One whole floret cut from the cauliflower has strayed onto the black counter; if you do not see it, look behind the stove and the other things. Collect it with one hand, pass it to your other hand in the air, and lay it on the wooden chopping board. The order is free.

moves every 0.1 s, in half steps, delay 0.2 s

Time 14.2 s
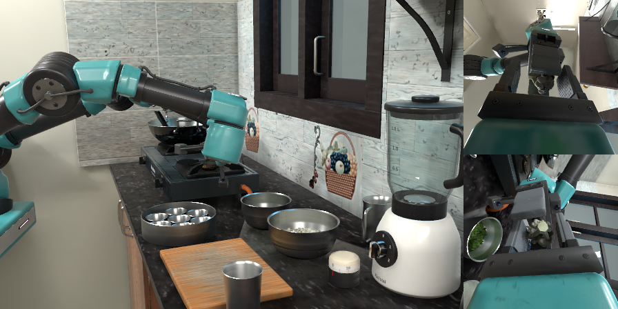C512 R492561558493519598473405516050 L492559550507481402596475512067

R499508452492500499500 L498494545
R498516434482500499500 L497480559
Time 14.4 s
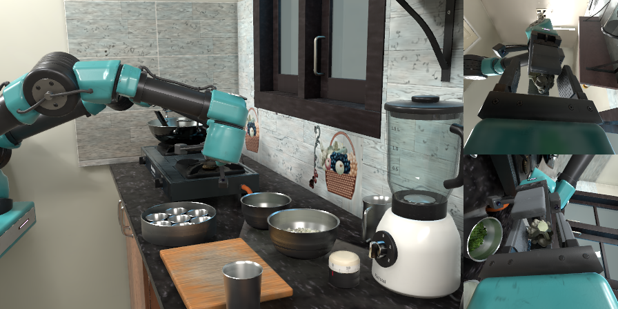C512 R493561555493519598473405517050 L492559552507481402596475512067

R497524423468500498500 L497454557
R497530420456500497500 L497432541
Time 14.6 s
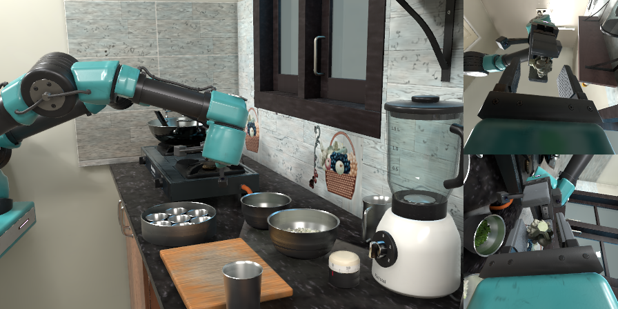C512 R492562550493523597472406521050 L491558557507481402596475512067

R497532420449500497500 L498422522
R497538423449500497500 L500428510
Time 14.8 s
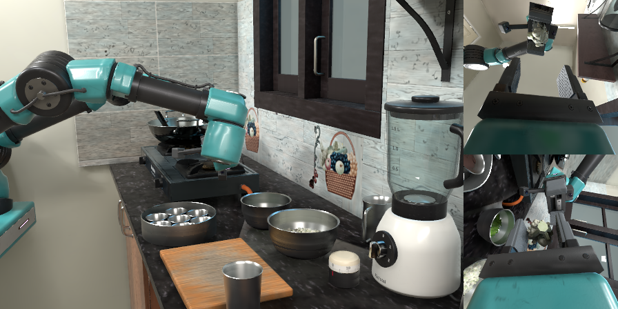C512 R492565541494536593472410533050 L491552562507481402596475512067

R496540421448500496500 L500444500
R496542421448502496500 L500468497
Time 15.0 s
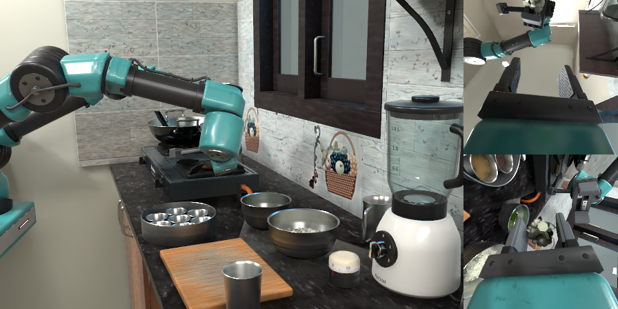C512 R492570530494557582470421553050 L491541565507481402596475512067

R497546423448502499500 L500484497
R497548423448500499500
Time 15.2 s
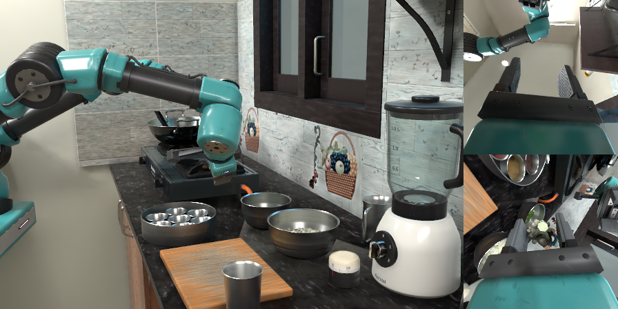C512 R492573524495568573469429564050 L491538564507481402596475511067

R498550427448500496500
R496554428448500496497
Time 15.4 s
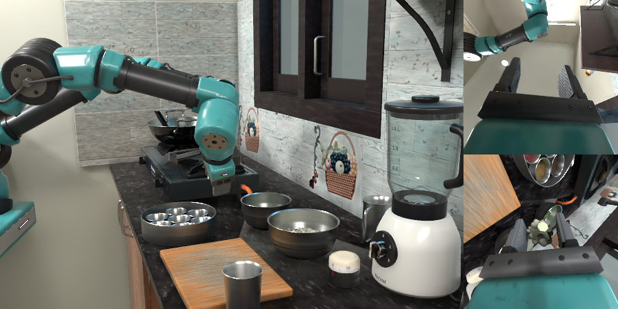C512 R491578515496581559470443576050 L491537564507481402596475511067

R496558434448500499496
R498564437449500497500
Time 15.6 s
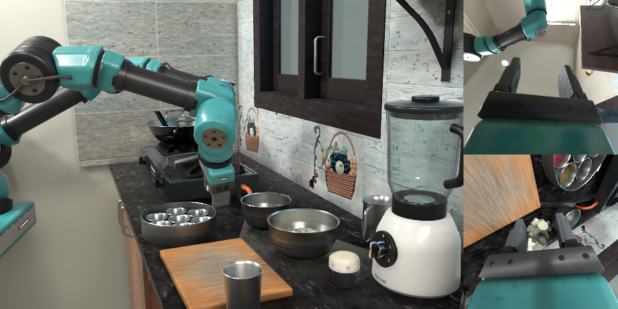C512 R491583507497591542469459586050 L491537564507481402596475511067

R499564447456500497497
R497542471473500499500
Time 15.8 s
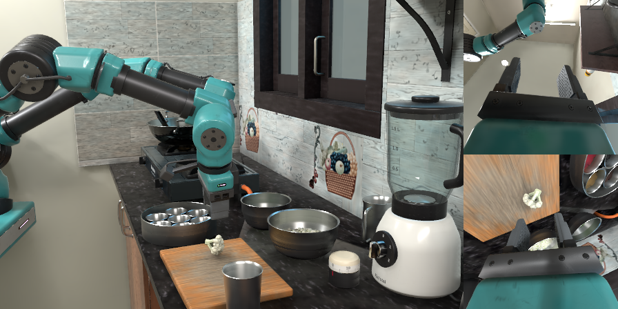C512 R490590500498597524468476592046 L491537564507481402596475511067

R499516493489500499497
hold
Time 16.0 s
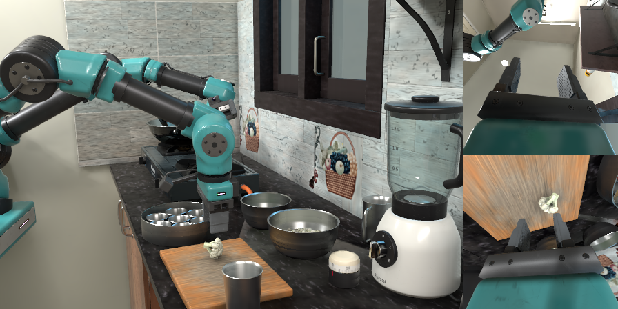C512 R490596494499599511468490594043 L491537564507481402596475512067

R501500502500500500497
hold
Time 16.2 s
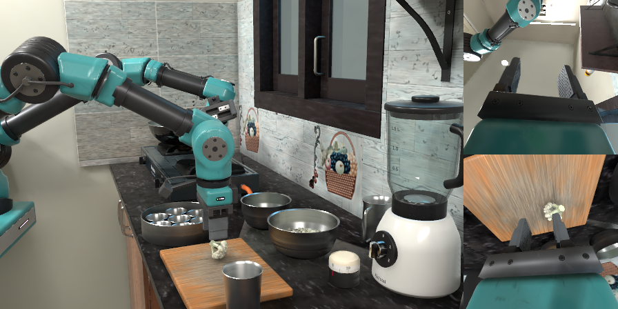C512 R490597494499600508468492594040 L491537564507481402596475512067

R498500501500500500497
hold
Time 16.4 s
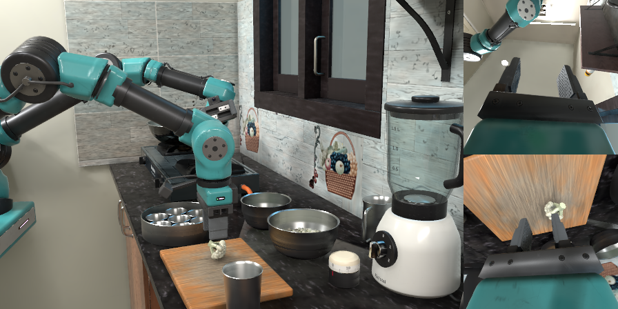C512 R490597494499600508468492594037 L491537564507481402596475512067

R500500500500500500497
hold
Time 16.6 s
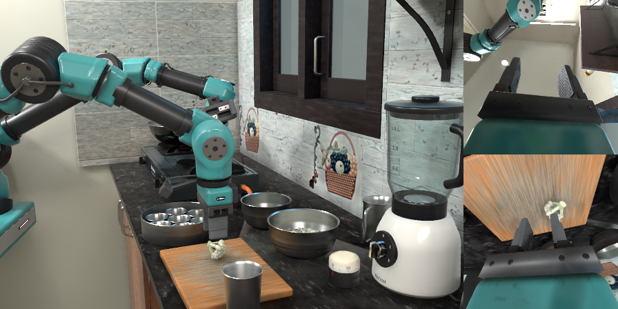C512 R490597494499600508468492594034 L491537564507481402596475512067

R500500500500500500497
hold
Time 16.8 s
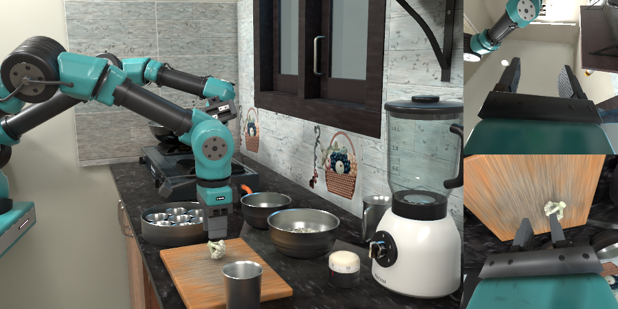C512 R490597494499600508468492594031 L491537564507481402596475512067

R500500500500500500497
hold
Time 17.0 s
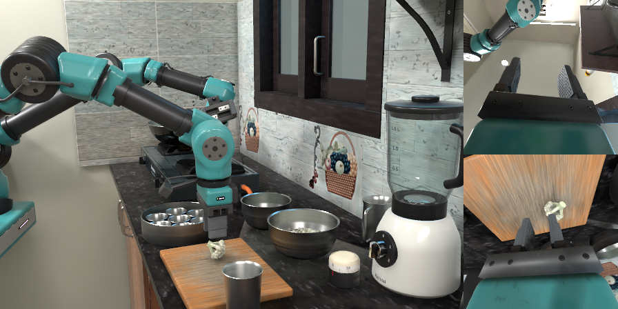C512 R490597494499600508468492594028 L491537564507481402596475512067

R500500500500500500497
hold
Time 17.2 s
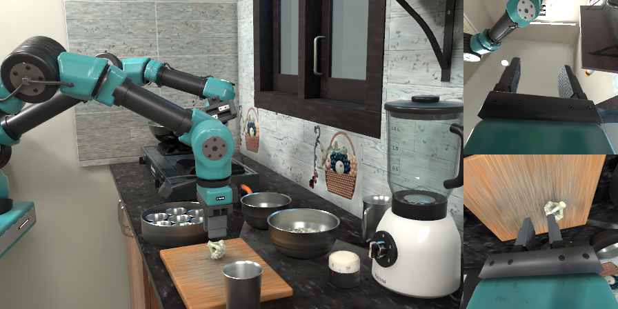C512 R490597494499600508468492594025 L491537564507481402596475512067

R500500500500500500497
hold
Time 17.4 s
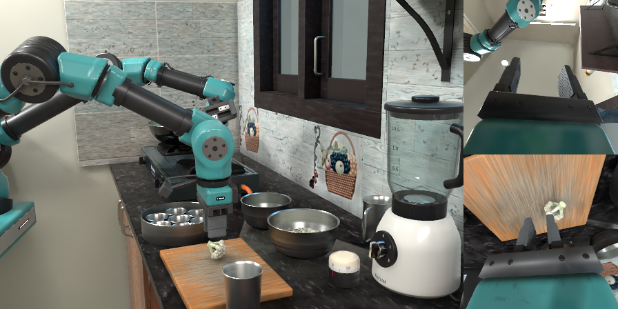C512 R490597494499600508468492594022 L491537564507481402596475512067

R500500500500500500497
hold
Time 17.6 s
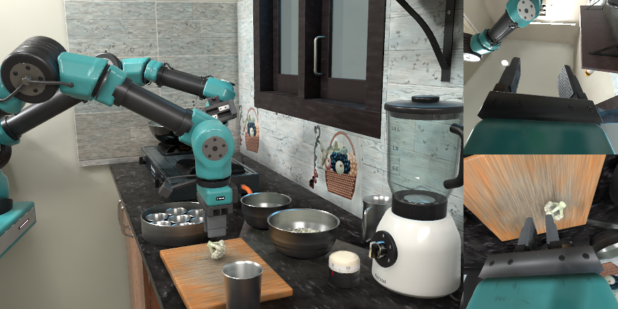C512 R490597494499600508468492594019 L491537564507481402596475512067

R500500500500500500497
hold
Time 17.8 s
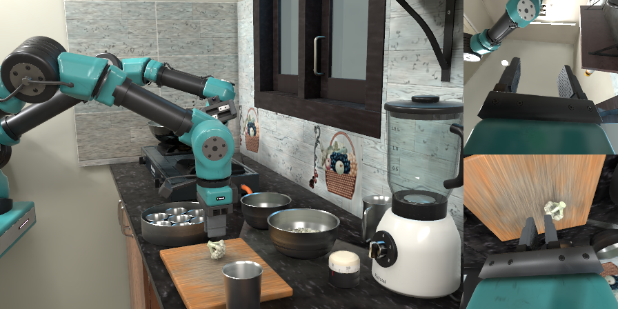C512 R490597494499600508468492594016 L491537564507481402596475512067

R500500500500500500497
hold
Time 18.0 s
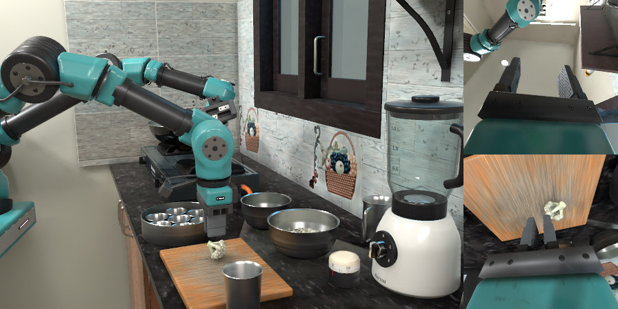C512 R490597494499600508468492594013 L491537564507481402596475512067

R500500500500500500497
hold
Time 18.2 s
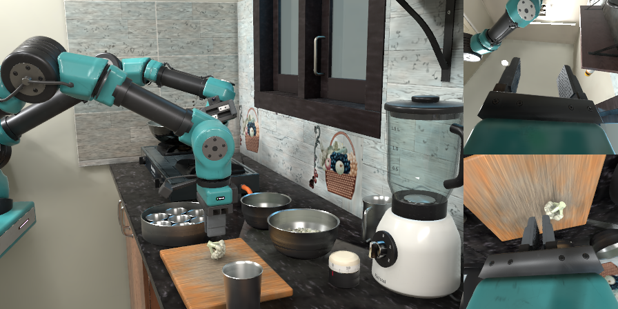C512 R490597494499600508468492594010 L491537564507481402596475512067

R500500500500500500540
R500500503500504500540
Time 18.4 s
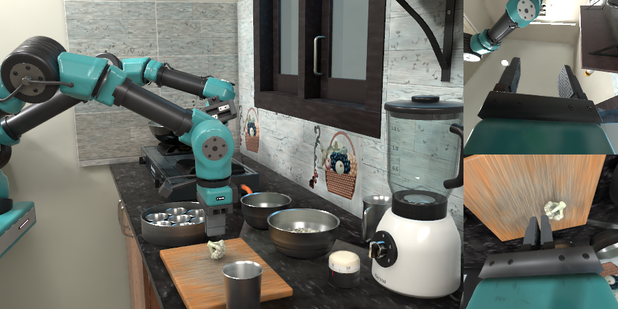C512 R490597494499600508468492594004 L491537564507481402596475512067

R501500504498510501540
R502502509497520500540
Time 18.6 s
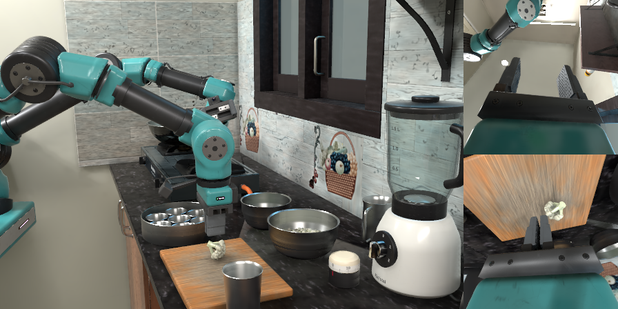C512 R490597494499600508469492595011 L491537564507481402596475512067

R501504514497528500540
R501502517496532501540
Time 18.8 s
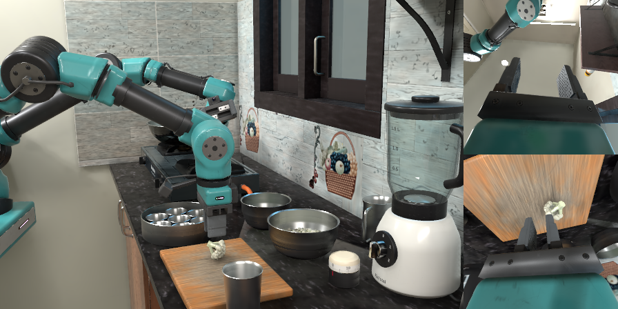C512 R490597495500600507476493597034 L491537564507481402596475512067

R503504516494536502535
R503506516494538502500
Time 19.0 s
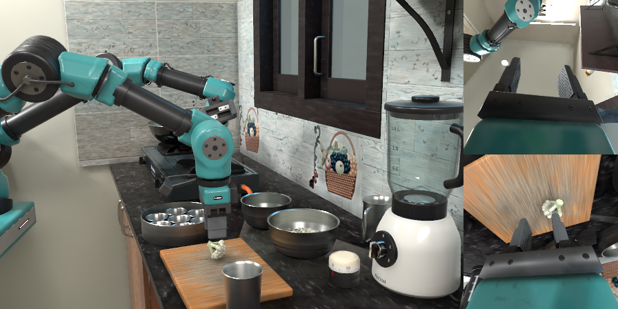C512 R490597497500600506488494599052 L491537564507481402596475512067

R501506517496538501500
R501506517496534501500
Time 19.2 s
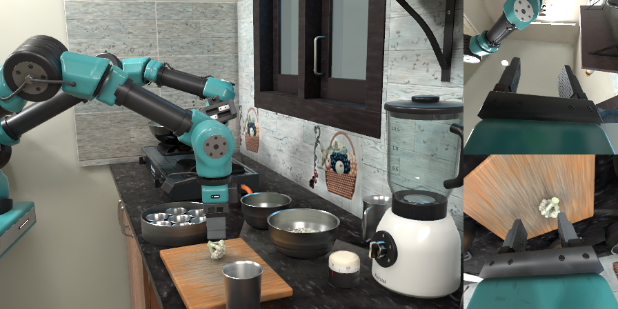C512 R491598499500600504499496600065 L491537564507481402596475512067

R501506514496530501500
R502506509497522500500
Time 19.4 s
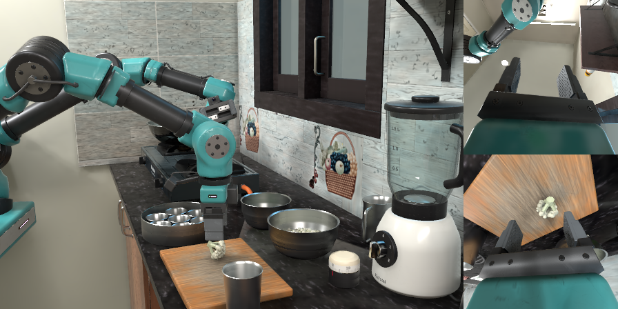C512 R491598501500600502513498599078 L491537564507481402596475512067

R501504504499514498500
hold
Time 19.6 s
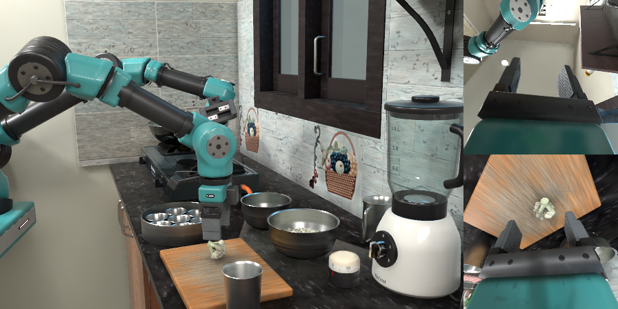C512 R491599502500600500525500597078 L491537564507481402596475512067

hold
hold
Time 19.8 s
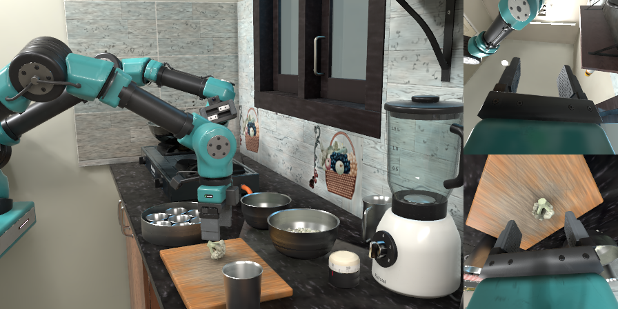C512 R491600502500600500528500596078 L491537564507481402596475512067

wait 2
R501506502
R504514502498500501497
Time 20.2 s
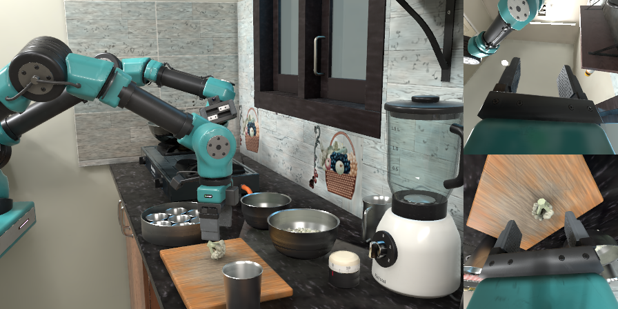C512 R491600502500600500527500596078 L491537564507481402596475512067

R504528502
R504540502500500500496
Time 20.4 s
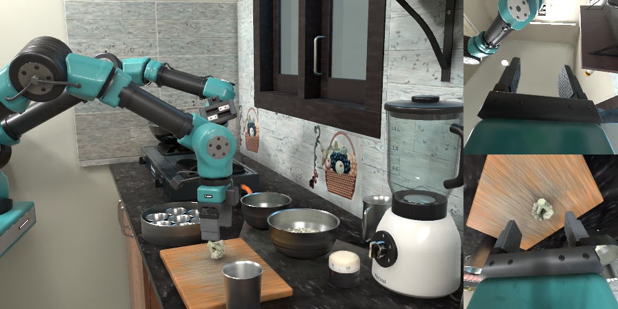C512 R491601503500600500527500596077 L491537564507481402596475512067

R504546502
R503546500500502500497
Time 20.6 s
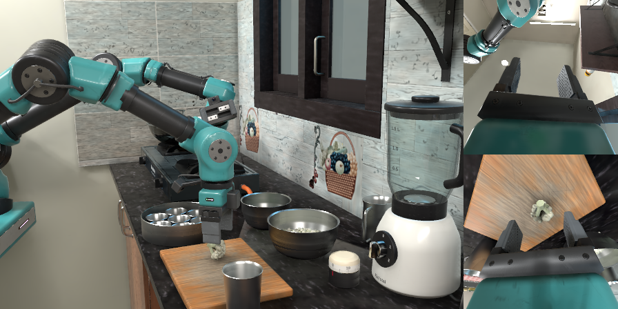C512 R492604503500600500527500596073 L491537564507481402596475512067

R500536500
R500524500500500500497
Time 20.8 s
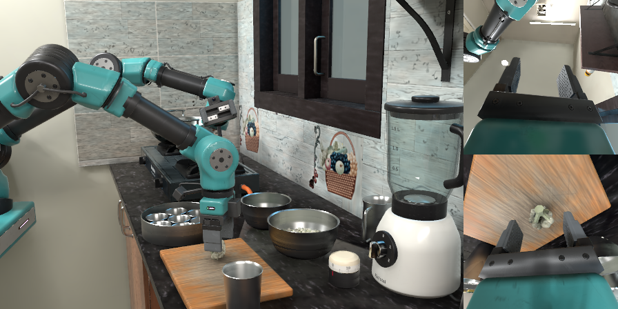C512 R492609503500600500528500596070 L491537564507481402596475512067

R501514502
R500508500500500500497
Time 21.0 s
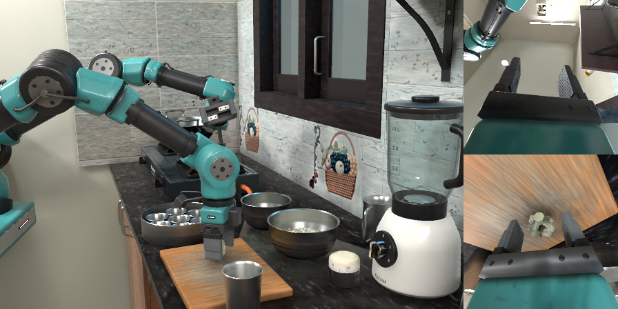C512 R492613503500600500528500596067 L491537564507481402596475512067

R500502500
R500500500500500500497
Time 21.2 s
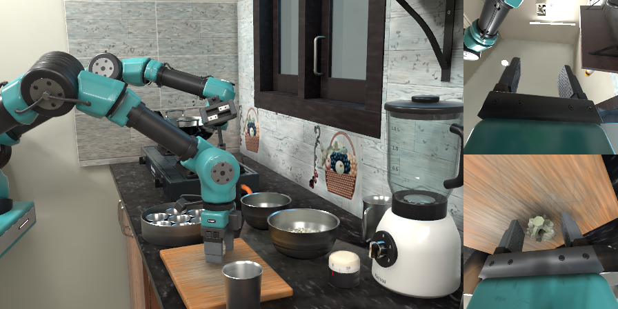C512 R492614503500600500528500596064 L491537564507481402596475512067

hold
R500500500500500500497
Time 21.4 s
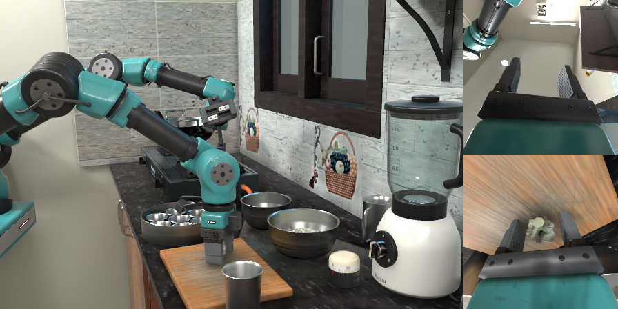C512 R492614503500600500528500596061 L491537564507481402596475512067

hold
R500500500500500500497
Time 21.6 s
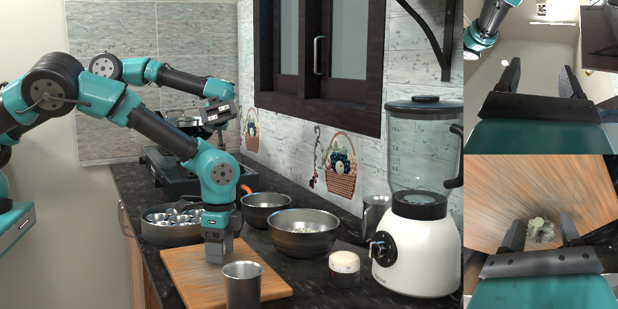C512 R492614503500600500528500596058 L491537564507481402596475512067

hold
hold
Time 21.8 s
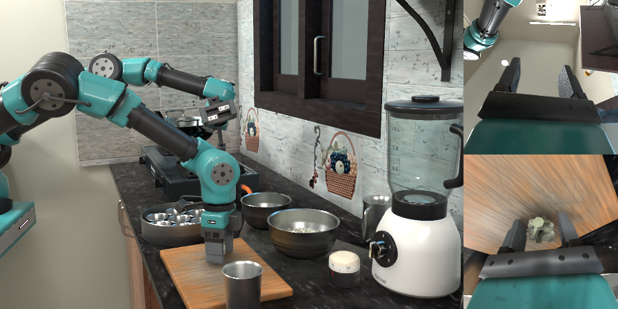C512 R492614503500600500528500596056 L491537564507481402596475512067

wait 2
R500498500
R500496500
R500492500
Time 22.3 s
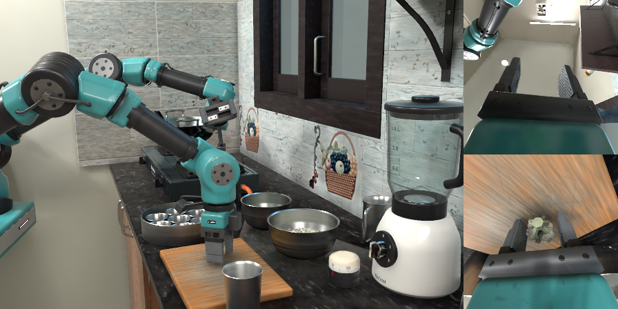C512 R492614503500600500528500596055 L491537564507481402596475512067

R499486498
R498476488
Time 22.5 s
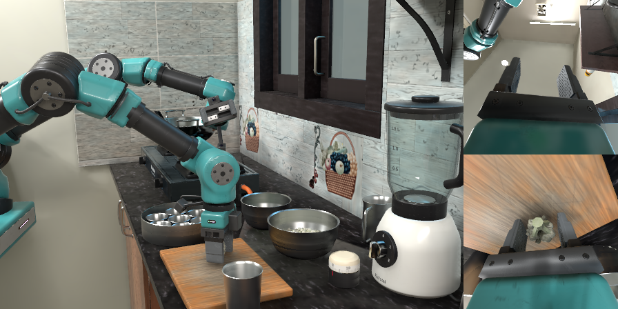C512 R492614503500600500528500596055 L491537564507481402596475512067

R496470480
R495478465
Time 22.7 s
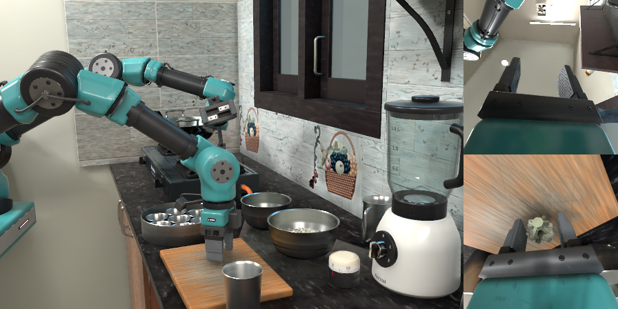C512 R492611502500600500528500596055 L491537564507481402596475512067

R495492455
R495512458
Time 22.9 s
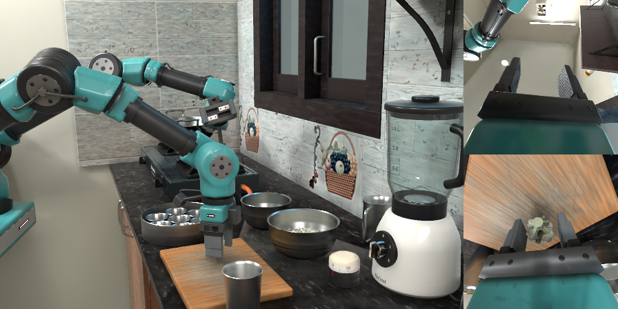C512 R492608500500600500528500596055 L491537564507481402596475511067

R496526470
R497528484
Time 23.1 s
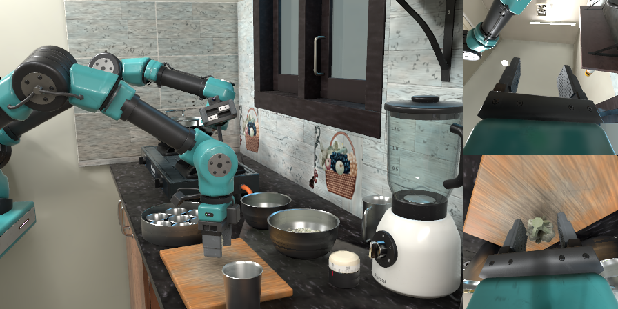C512 R491608495500600500528500596055 L491537564507481402596475511067

R499520493
R500512497
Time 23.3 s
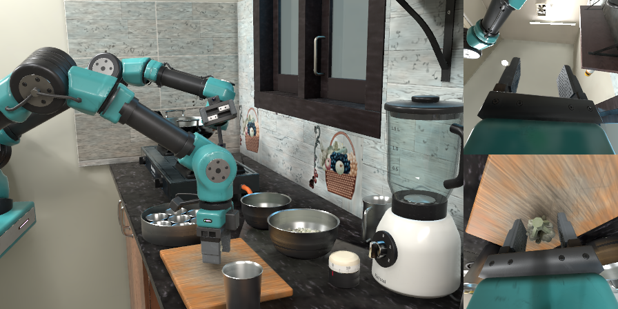C512 R491612492500600500528500596055 L491537564507481402596475512067

R500508500
hold
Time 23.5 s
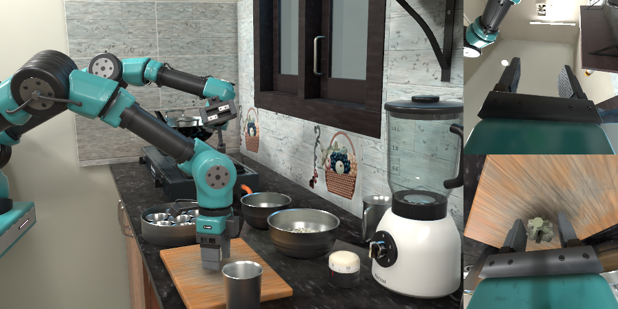C512 R491613491500600500528500596055 L491537564507481402596475512067

hold
hold
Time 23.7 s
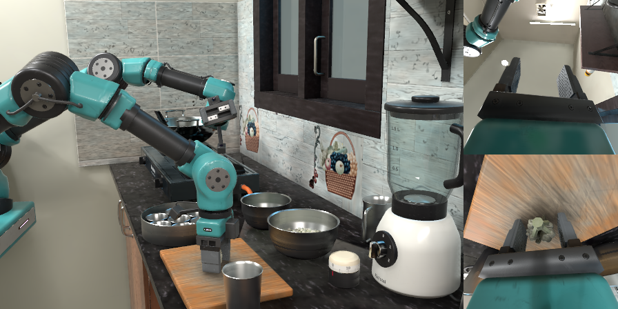C512 R491614491500600500528500596055 L491537564507481402596475512067

R500500500500500500524
hold
hold
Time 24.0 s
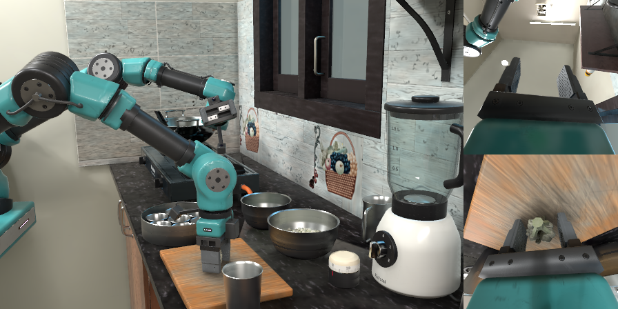C512 R491614491500600500528500596056 L491537564507481402596475512067

hold
hold
